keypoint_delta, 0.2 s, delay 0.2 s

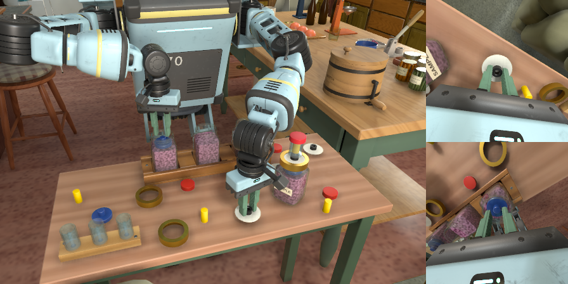R -146 480 808, 1 100 -1, -99 1 10, 23. L 89 587 606, 0 100 0, -85 0 -52, 21. Base. Camera 627, 0 54 84, 100 0 0

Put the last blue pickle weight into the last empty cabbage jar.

R475476465513501499486501502 L463448531511499506491499494
